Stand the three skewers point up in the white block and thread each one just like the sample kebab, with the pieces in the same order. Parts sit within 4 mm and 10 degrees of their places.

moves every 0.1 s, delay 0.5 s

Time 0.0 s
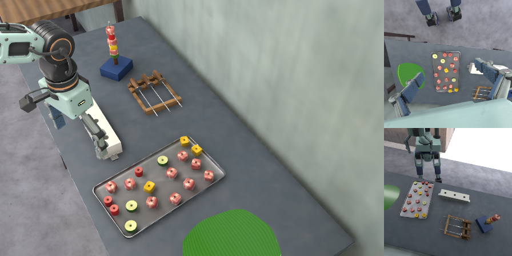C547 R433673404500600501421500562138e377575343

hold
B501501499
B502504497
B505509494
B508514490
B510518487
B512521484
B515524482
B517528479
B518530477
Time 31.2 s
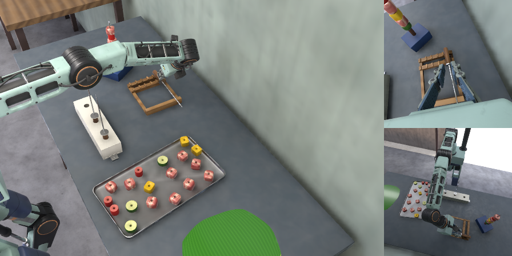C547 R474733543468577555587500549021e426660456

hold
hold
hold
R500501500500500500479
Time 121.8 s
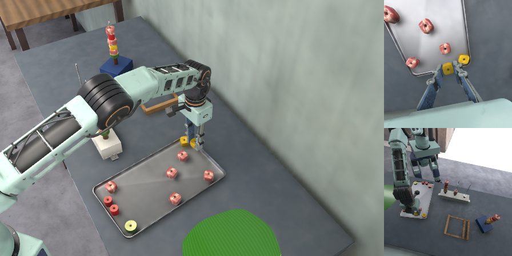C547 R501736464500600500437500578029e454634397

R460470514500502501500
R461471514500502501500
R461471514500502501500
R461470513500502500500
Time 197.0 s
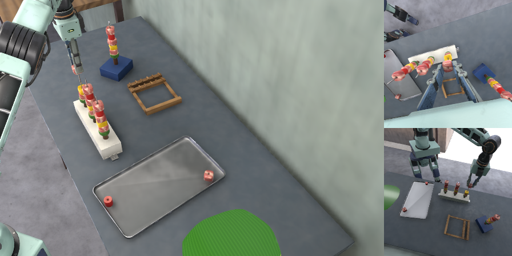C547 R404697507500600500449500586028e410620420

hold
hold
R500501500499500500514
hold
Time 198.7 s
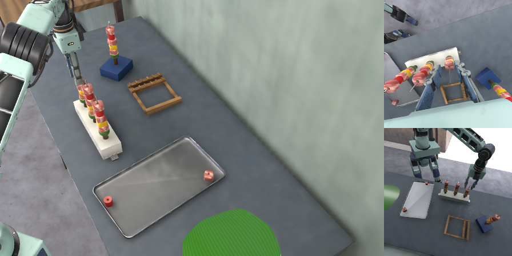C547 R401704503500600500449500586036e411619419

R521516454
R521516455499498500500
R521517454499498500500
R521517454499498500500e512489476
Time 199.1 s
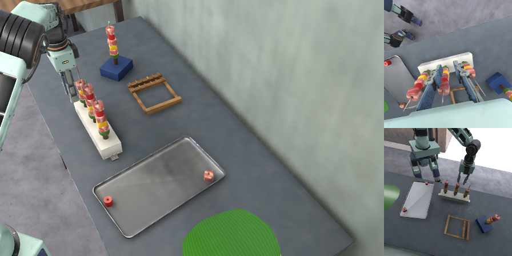C547 R403708484500600501447499585035e416604406

R522517454
R521516454500498501500
R520516454
R521517453499498500500
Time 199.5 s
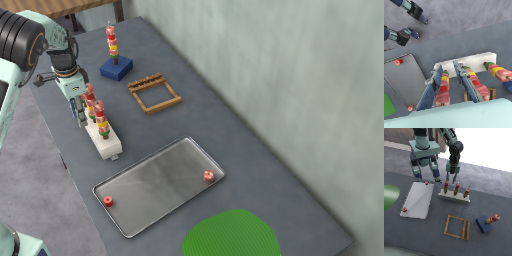C547 R413716463500600501444500583035e421596394

R522517454499498500500
R521517454499498500500
R521516454
R518514460500499500500
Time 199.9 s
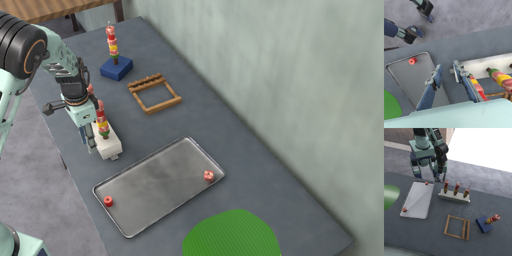C547 R422724443499600501442499581035e425591384

R513511471500499500500
R508506483499499499500
R504503492
hold
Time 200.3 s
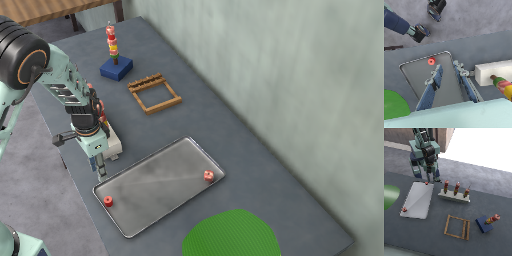C547 R432731422499600500440500580035e429589375

hold
hold
hold
R502511500e509508505
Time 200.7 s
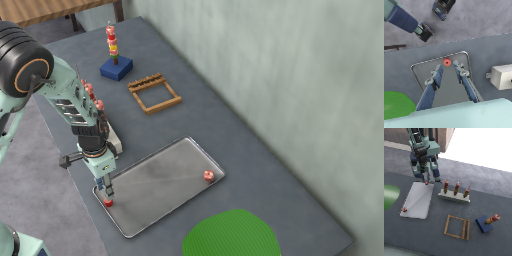C547 R437735411500600500438500579035e431589371

R503522501e513514514
R502524501
R500521500
R500516499
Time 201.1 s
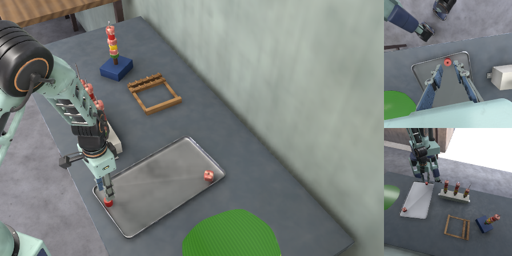C547 R437735411500600500438500579035e431589371

R500512500
R500507500
R500502500
hold
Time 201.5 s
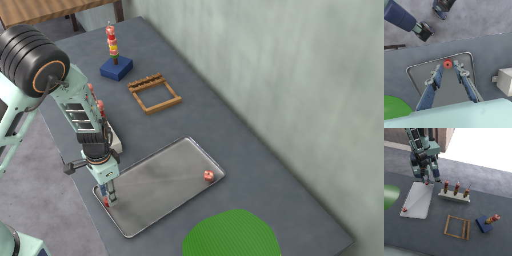C547 R438744412500600500439500579035e435594376

R500499500500499500485
R500500500
R500500500500500500500
hold
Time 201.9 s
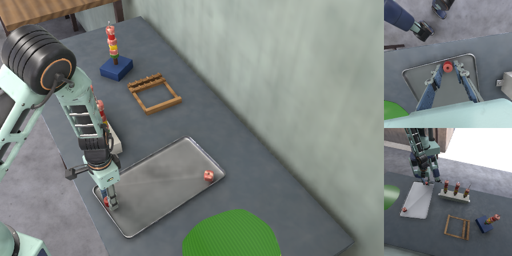C547 R438748412500600500439500579035e436597381

hold
hold
hold
hold
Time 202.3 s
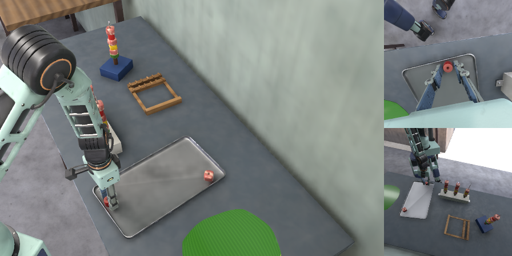C547 R438748412500600500438500578035e436597381

R500497500
R500484500
R500469501500501500500
R499456503500502500500
R498450506
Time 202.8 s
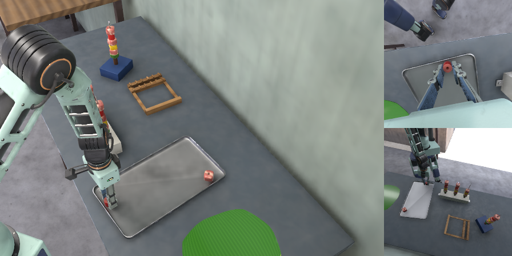C547 R438748412500600500438500579024e436597381

R497449510500501501500
R496449516e477482475
R495452521500502501500
R494456526
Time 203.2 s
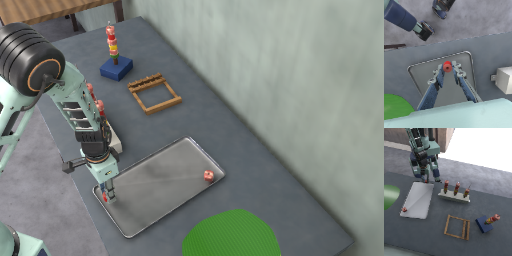C547 R438739412500600500439500579024e434592375

R491459533500501501500
R489463537500501501500
R489469540500502501500
R488472544
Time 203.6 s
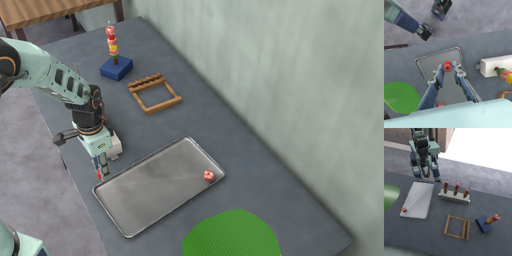C547 R437716417501600500440500580024e423582362

R487477546500501500500e512510521
R487480548500502500500
R487482548
R486483548500501500500
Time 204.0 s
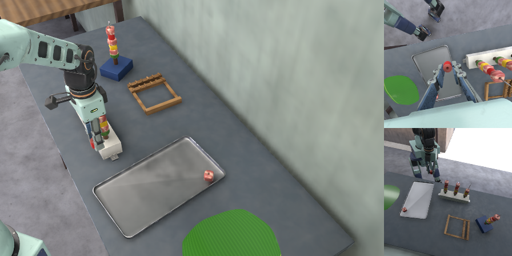C547 R432699431500600500442500582024e416579361

R486486548
R486490549501502499500
R486493549
R486495551501501500500e500528542
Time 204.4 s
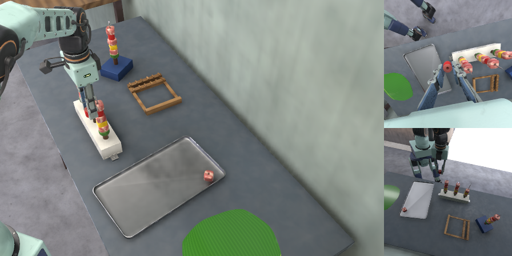C547 R427689451500600499444500583024e420583370

R486499550501501500500e497532543
R486502550e490534544
R485505550501501499500e483538545
R486507548501502499500
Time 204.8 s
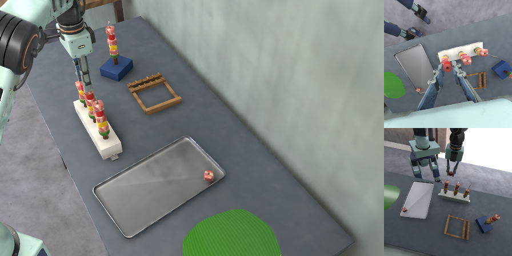C547 R420683472500600499446500584024e422591386

R490508537
R493505523
R497501512
R499500506
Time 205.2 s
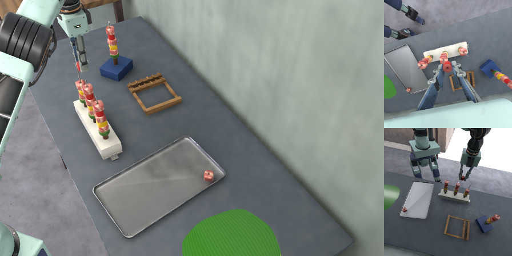C547 R413682494499600499447500585024e420605405

R500501503
hold
hold
hold
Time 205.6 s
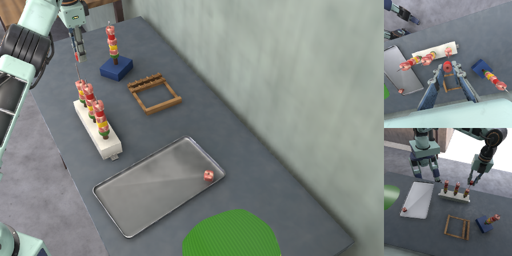C547 R409684508499600500449500586024e411621421

hold
R493501496
R487503493
R490506494
R496509498
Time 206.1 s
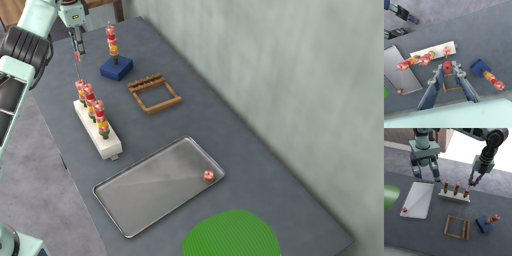C547 R409684509500600500448500586024e409623422

R499511500
R499514499
R500522499
R500532500500500499500
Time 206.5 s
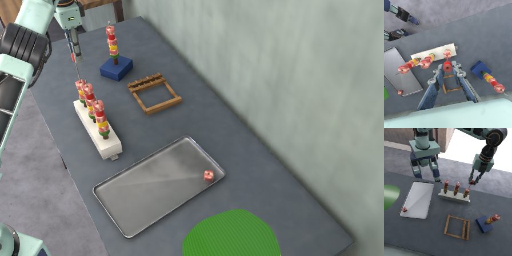C547 R405685507500600500448500586024e410620420

R500536500
R500534500
R501525500e507509502
R500515500
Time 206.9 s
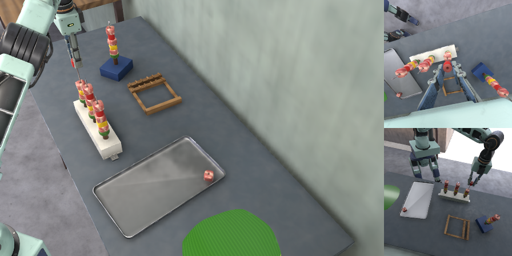C547 R405691507500600500449500586024e411620420

R500505500
hold
hold
R500502500500500500514
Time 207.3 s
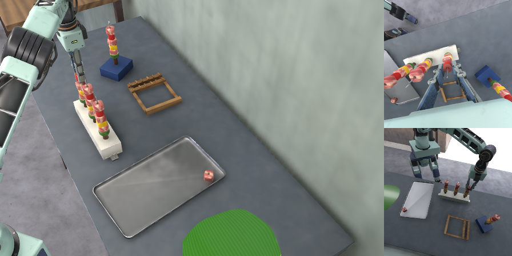C547 R405706507501600500449501586024e412623421

hold
hold
hold
R501490500
R503475502
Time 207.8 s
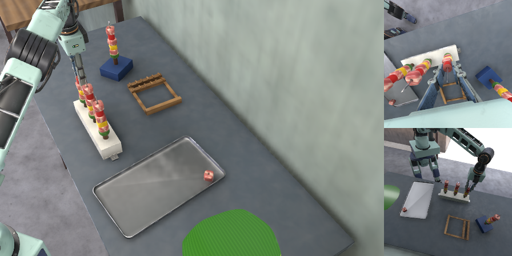C547 R405708507501600500449500586024e414624421

R515472505500499500505
R534484507499497500500
R546499499499495501500
R547509483500492501500
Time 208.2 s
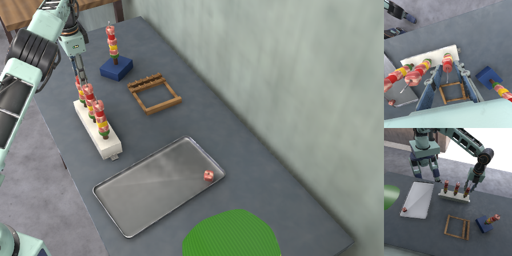C547 R405709507501600500449500586038e414625421

R546512471501490500500
R543513467500490500500e534482471
R541515467500490500500e533487473
R542515467500489500500e530490473
